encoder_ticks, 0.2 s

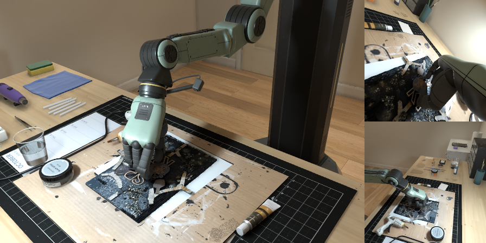R joints 1 36 62 15 -63 -29, 804 46 20, 3 -4 -100, 91 41 1, 17, tips 22 31 129, 23 82 131, 8 52 89, -13 48 79. Torso joints 591. Camera 1190 528 506, -62 -60 -51, -67 74 -6
2062,2460,2750,2216,1329,1721,17,22,31,129,23,82,131,8,52,89,-13,48,79,591

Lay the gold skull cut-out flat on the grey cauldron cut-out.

2062,2458,2790,2212,1293,1731,18,22,30,129,23,81,131,8,53,89,-13,48,79,591
